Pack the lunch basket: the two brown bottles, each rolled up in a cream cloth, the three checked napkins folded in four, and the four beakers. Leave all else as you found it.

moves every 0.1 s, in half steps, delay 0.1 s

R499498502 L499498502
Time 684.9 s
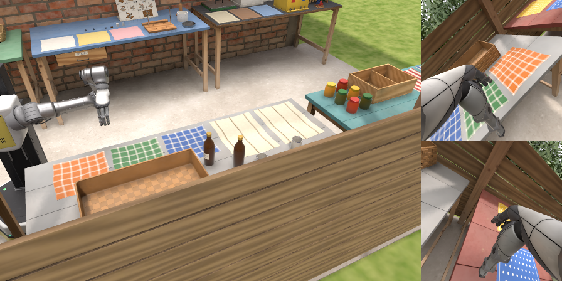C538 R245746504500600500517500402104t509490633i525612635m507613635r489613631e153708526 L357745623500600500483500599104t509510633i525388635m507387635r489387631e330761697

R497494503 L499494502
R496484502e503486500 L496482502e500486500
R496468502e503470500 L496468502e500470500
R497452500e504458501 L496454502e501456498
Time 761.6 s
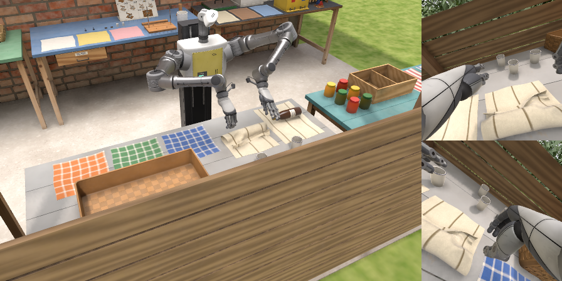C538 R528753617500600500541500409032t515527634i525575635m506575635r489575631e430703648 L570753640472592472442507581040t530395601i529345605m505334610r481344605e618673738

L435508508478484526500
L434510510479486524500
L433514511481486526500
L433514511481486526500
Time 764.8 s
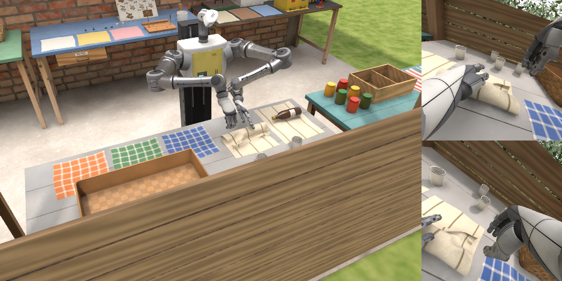C538 R528753616500600500541500409032t515527634i525575635m506575635r489575631e430703648 L538773645452561437423503563040t530395601i529345605m505334610r481343605e613704719

L499500502
L499502502
L500504503
L500504503
L499502504r498501501
hold
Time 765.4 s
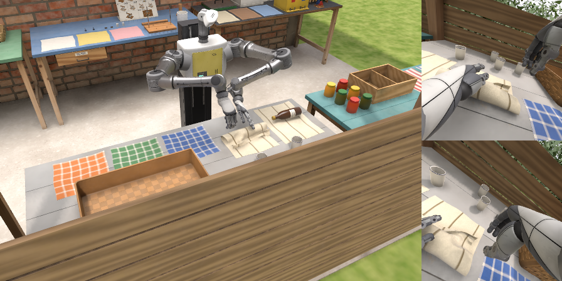C538 R528753617500600500541500409032t515527634i525575635m506575635r489575631e430703648 L538774645452561437423504563040t530395601i529345605m505334610r483343604e613705719

L500502503r496502502
hold
hold
Lr495502502
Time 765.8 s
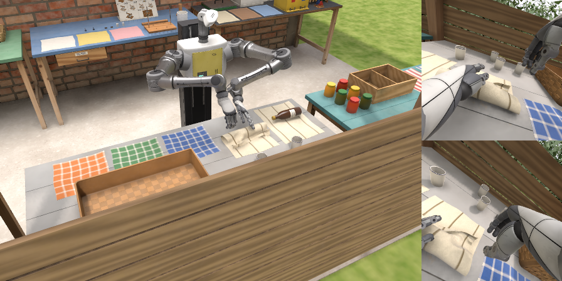C538 R528753617500600500541500409032t515527634i525575635m506575635r489575631e430703648 L538774645452561437423505563040t530395601i529345605m505334610r482343604e613705718

hold
Lr494503503
hold
Lr494503503
L501502498
L504504493r494503503
L508506488r494503503
L509506486
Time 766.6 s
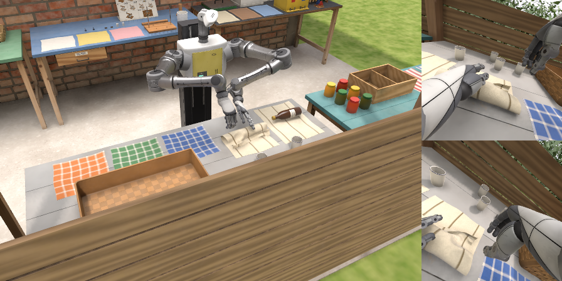C538 R528753617500600500541500409032t515527634i525575635m506575635r489575631e430703648 L539774644452561437423505563040t530395601i529345605m505334610r482343605e613705718

L507506485
L507506485
L507506485
L507506485
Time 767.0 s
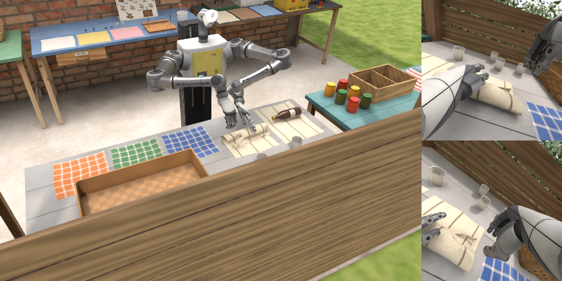C538 R528753617500600500541500409032t515527634i525575635m506575635r489575631e430703648 L540775640453562437423505563040t530395601i529345605m505334610r481343604e613706718

L507506485r494504504
L507506485
L507506485
L507506485
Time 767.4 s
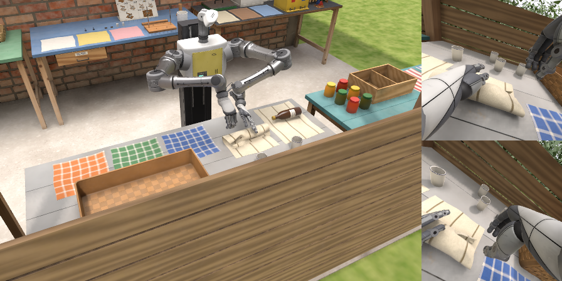C538 R528753617500600500541500409032t515527634i525575635m506575635r489575631e430703648 L542775637453562437423505563040t530395601i529345605m505334610r481343605e613706718

L507506485
L507506485r495503504
L507506485
L507506485
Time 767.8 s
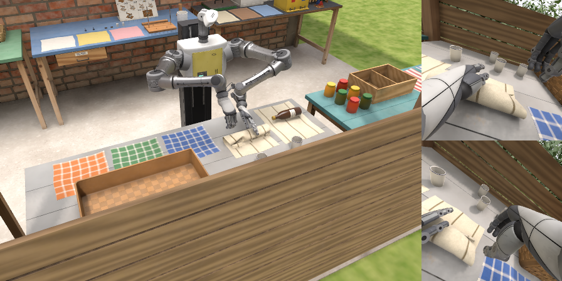C538 R528753617500600500541500409032t515527634i525575635m506575635r489575631e430703648 L544776633453562437423505563040t530395601i529345605m505334610r480343605e613707718

L506506484
L506508484r495503503
L506508484
L506506484r496504504
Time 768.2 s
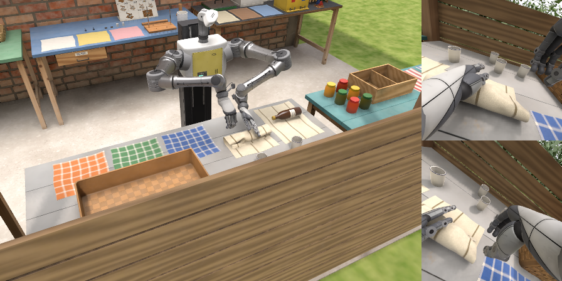C538 R528753617500600500541500409032t515527634i525575635m506575635r489575631e430703648 L545777630453562437423505563040t530395601i529345605m505334610r480343605e613707718

L507506485r496504503
L507506485r497502502
L506506484r497501501
L507506485r498501500
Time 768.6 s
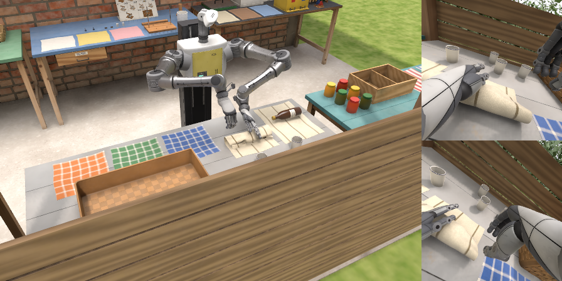C538 R528753617500600500541500409032t515527634i525575635m506575635r489575631e430703648 L547777626453562438423505563040t530395601i529345605m505334610r479345607e612708717

L507506485r498502501
L507506485
L509506484r499502502
L509506484
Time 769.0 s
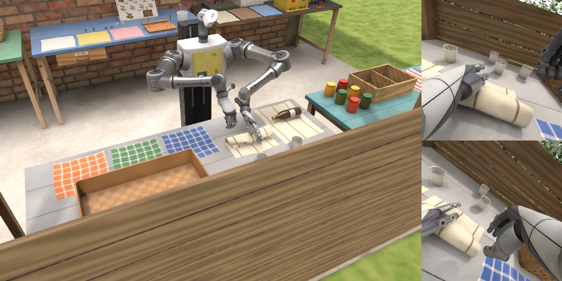C538 R528752617500600500541500409032t515527634i525575635m506575635r489575631e430703648 L548778623453562438423505563040t530395601i529345605m505334610r479346607e612708717

L507508485r500502502
L507508485
L507508485r499500501
L509506484r499500500
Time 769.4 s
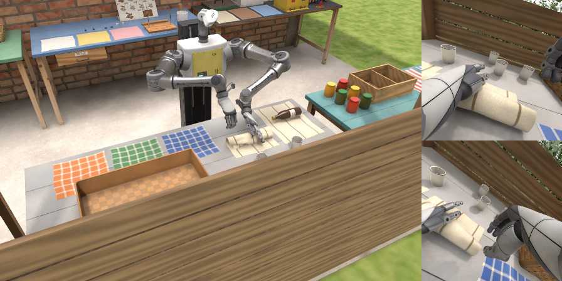C538 R528752617500600500541500409032t515527634i525575635m506575635r489575631e430703648 L550779619453562438423505563040t530395601i529345605m505334610r481347608e611709716

L507508482r499500500
L507508482r499499499
L507508485r499498498
L507508485r499498499
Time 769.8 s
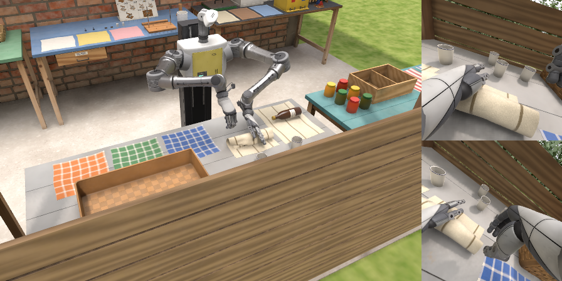C538 R528753617500600500541500409032t515527634i525575635m506575635r489575631e430703648 L552780616453563438423505563040t530395601i529345605m505334610r481344606e610709716

L506508487
L505506488
L502506491r499502502
L502506494r499503504
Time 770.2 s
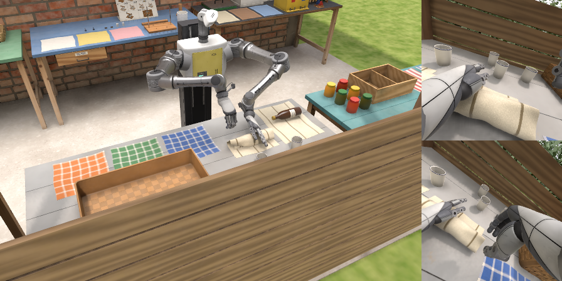C538 R528753617500600500541500409032t515527634i525575635m506575635r489575631e430703648 L553780613453563438423505563040t530395601i529345605m505334610r481342604e609710715

Lr499502502
Lr499501500
Lr500501500
Lr500498498
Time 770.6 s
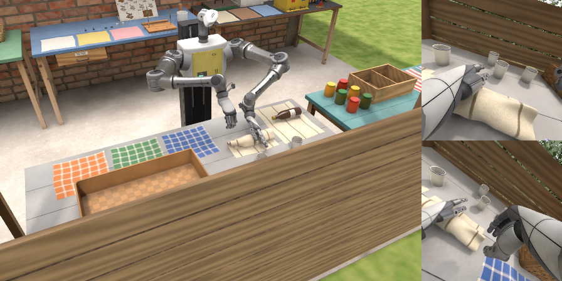C538 R528752617500600500541500409032t515527634i525575635m506575635r489575631e430703648 L553780612453563438423504564040t530395601i529345605m505334610r480345607e609710715

Lr500498498
hold
Lr500499499
Lr500500499
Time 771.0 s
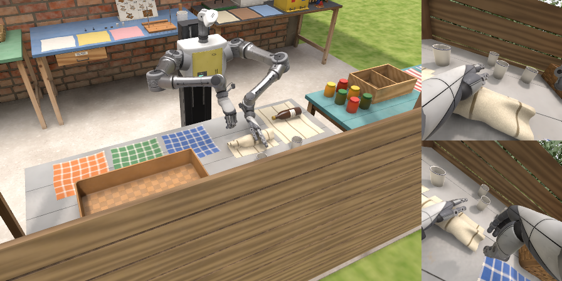C538 R528752617500600500541500409032t515527634i525575635m506575635r489575631e430703648 L553780612453563438423504564040t530395601i529345605m505334610r481342604e609710715

hold
L501494498496498507500r499501500
L504480495r499501501
L502460501496498507500r500500501
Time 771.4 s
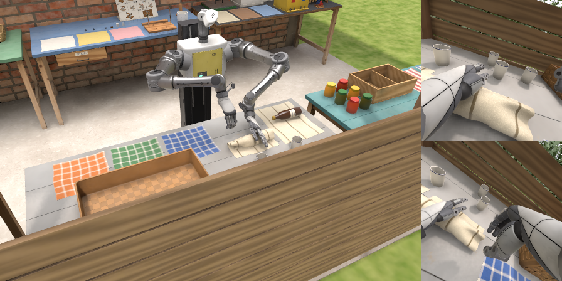C538 R528753616500600500541500409032t515527634i525575635m506575635r489575631e430703648 L553779611452561437422503563040t530395601i529345605m505334610r480343604e610710715

L496446515498498506500
L486448532
L477460546
L472476555e508484509
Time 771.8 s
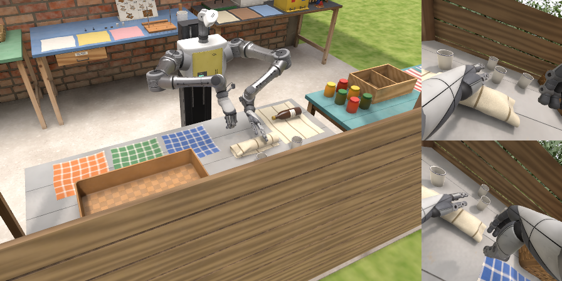C538 R528752617500600500541500409032t515527634i525575635m506575635r489575631e430703648 L551769617451560436422502562040t530395601i529345605m505334610r481343605e612704718

L472486555e506488508
L477492546e502492504
L482496534
L489496519
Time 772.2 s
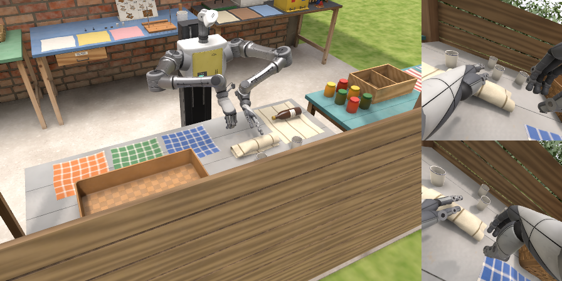C538 R528753617500600500541500409032t515527634i525575635m506575635r489575631e430703648 L546767626451560436421502562040t530395601i529345605m505334610r481343605e613702719

L495498509
hold
hold
hold
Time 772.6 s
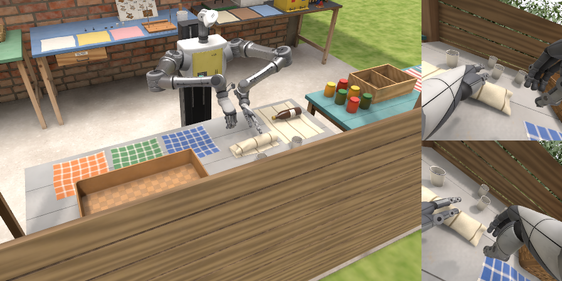C538 R528753616500600500541500409032t515527634i525575635m506575635r489575631e430703648 L546767627451560436422502562040t530395601i529345605m505334610r481343605e613702719

hold
hold
L506498490
L511500478500502497500
